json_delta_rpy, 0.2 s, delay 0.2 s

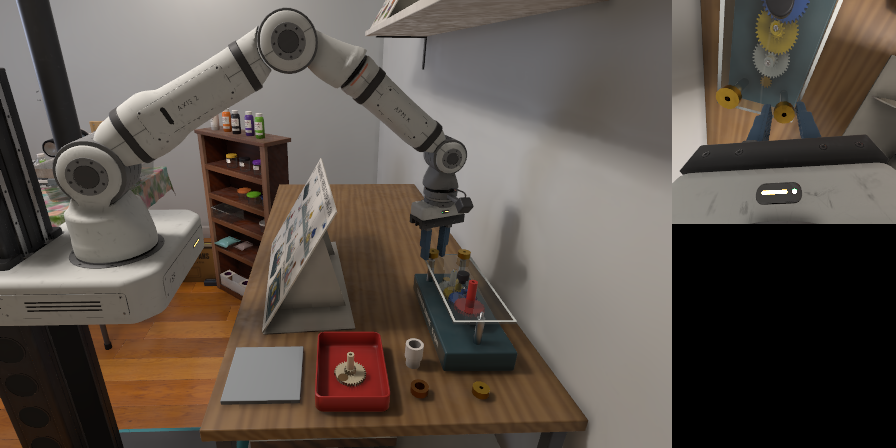R 709 80 920, 0 0 -100, -93 -36 0, 33. Base. Camera 459 -706 1324, 4 92 -39, 100 -4 1

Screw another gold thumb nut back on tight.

{"arm": {"position": {"x": 0.0, "y": -0.1, "z": 0.0}, "rotation": {"roll": 0.6, "pitch": -0.2, "yaw": 25.4}}}
